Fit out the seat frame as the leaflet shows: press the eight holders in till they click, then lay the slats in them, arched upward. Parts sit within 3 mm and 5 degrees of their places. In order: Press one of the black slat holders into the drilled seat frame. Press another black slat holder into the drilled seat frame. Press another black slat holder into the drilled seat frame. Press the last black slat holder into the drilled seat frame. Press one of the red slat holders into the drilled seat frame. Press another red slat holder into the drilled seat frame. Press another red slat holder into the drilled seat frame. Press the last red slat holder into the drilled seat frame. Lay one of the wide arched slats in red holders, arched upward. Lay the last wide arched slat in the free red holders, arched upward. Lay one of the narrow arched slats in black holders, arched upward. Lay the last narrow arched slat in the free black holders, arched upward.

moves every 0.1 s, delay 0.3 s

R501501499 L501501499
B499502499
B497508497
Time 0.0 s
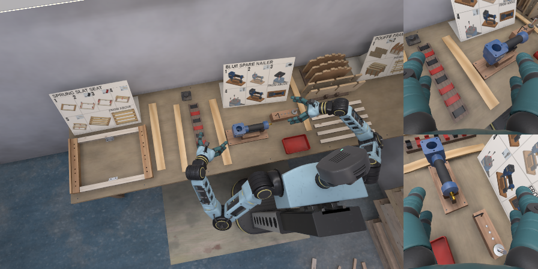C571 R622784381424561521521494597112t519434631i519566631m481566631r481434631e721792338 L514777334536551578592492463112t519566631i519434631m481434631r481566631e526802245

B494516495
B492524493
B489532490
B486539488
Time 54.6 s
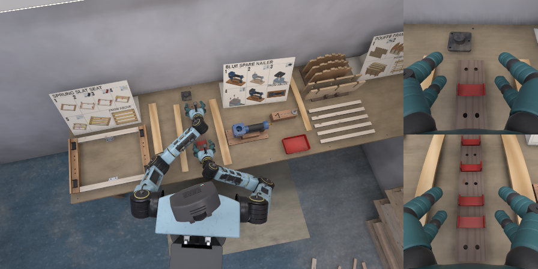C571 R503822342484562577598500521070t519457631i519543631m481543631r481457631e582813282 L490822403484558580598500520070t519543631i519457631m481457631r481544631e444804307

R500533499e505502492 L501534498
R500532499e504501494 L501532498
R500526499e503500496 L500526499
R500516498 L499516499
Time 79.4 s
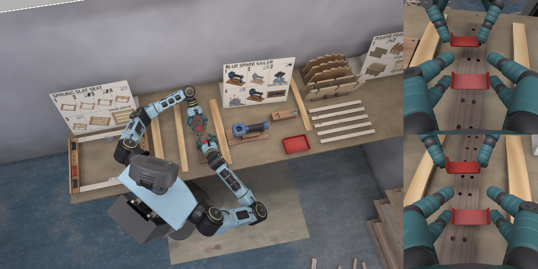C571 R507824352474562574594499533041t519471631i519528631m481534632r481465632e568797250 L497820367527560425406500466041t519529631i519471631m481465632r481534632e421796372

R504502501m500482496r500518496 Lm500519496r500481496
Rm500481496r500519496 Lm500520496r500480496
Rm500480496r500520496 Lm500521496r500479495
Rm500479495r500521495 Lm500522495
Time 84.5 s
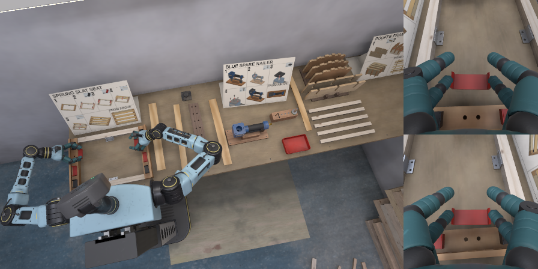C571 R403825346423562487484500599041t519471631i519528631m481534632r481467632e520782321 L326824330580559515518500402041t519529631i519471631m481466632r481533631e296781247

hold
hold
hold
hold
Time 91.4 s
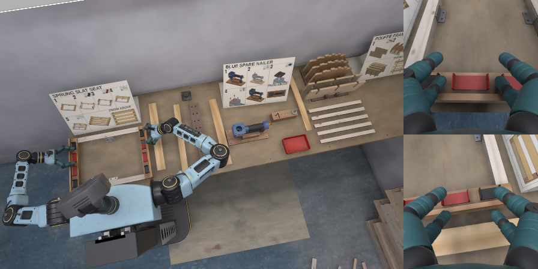C571 R423824358428570498498500600060t519462631i519538631m481538631r481462631e528775315 L314832327582555517521499402070t519543631i519457631m481456631r481544631e297783248

R547499524497519489500 L502495498m500502500
R548499522496519489500e501489502 L502494499m500503500
R548499520496519489500 L502494499
R548500518496518489500 L502493499
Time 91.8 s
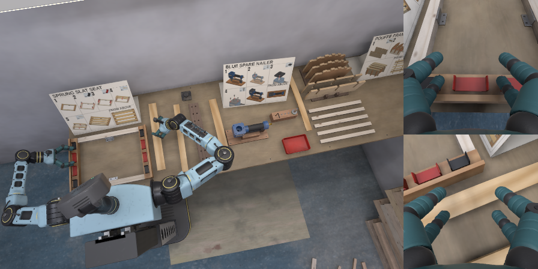C571 R439823369440579513521500598061t519461631i519539631m481539631r481461631e533769311 L314830327582555517521499402070t519543631i519457631m481454631r481546631e297782247

R549500517495518490500 L501492499500501501500
R549501516494519490500 L501492500
R550501514493519491500 L502492500500502501500
R550501512493519491500 L502492500500502501500
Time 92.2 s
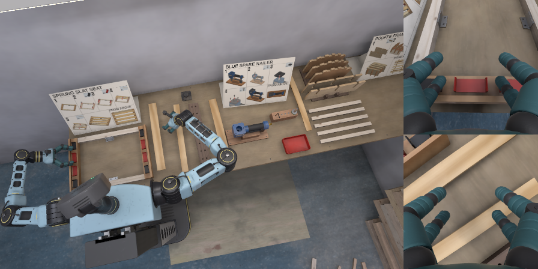C571 R456822377455587522544500590061t519461631i519539631m481539631r481461631e535765308 L314828328582555517521499402070t519543631i519457631m481456631r481544631e296781247

R551501511492519491500 L502492501500502501500
R551501509492519491500 L501492501500502501500
R552502507491518492500 L501493500500502501500
R552502505491518493500 L502493500500502501500
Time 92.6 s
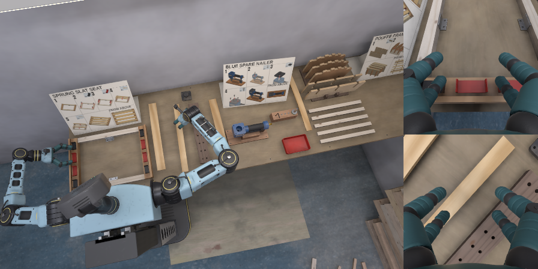C571 R474822382470593524564500577061t519461631i519539631m481539631r481461631e536763306 L314825328581556515519499402070t519543631i519457631m481456631r481544631e296780248

R553503504490519493500 L502494500500502501500
R554503502490519493500 L502494500
R554503500489519494500 L502495500500502500500
R554504497489518495500 L502495500
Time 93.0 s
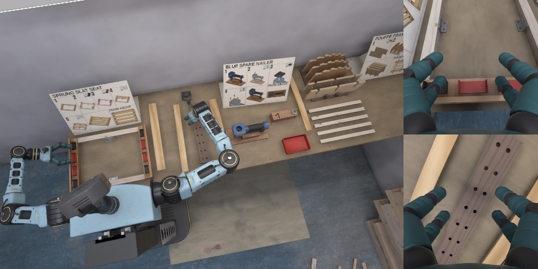C571 R492821385485597519580501560061t519461631i519539631m481539631r481461631e537762306 L313823329581557513517499401070t519543631i519457631m481456631r481544631e296780249

R554505495490518496500 L502496500500502501500
R550507493490516496500 L502496500
R541509493492513497500 L502496500500501501500
R529509494494509498500
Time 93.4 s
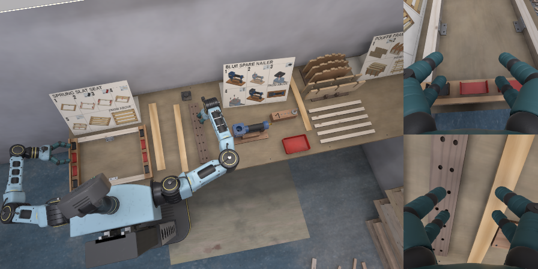C571 R512822385495599509592501539061t519461631i519539631m481539631r481461631e536763307 L313820329581557511514499401070t519543631i519457631m481456631r481544631e296780251

R516507497
hold
hold
hold
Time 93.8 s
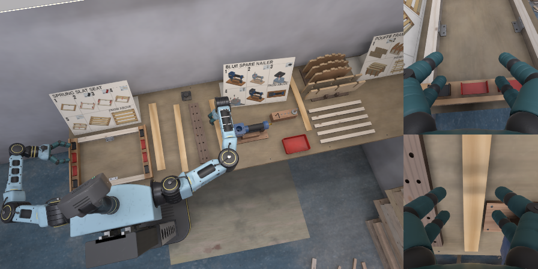C571 R527824382499600500597501523061t519461631i519539631m481539631r481461631e536763307 L313819329581558510513499401070t519543631i519457631m481456631r481544631e296780251

hold
hold
R501503501
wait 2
R501502501
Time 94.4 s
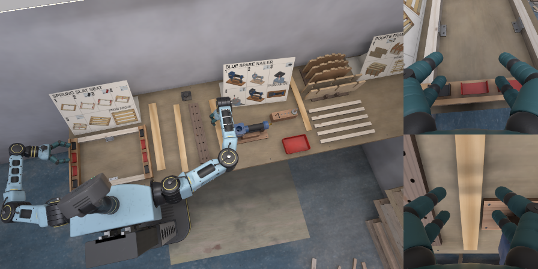C571 R528824382500600499598500521061t519461631i519539631m481539631r481461631e536763308 L313819329581558510513499401070t519543631i519457631m481456631r481544631e296780251

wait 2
R501512500e501496499
R501524499500501500500
R502537499
R502544498
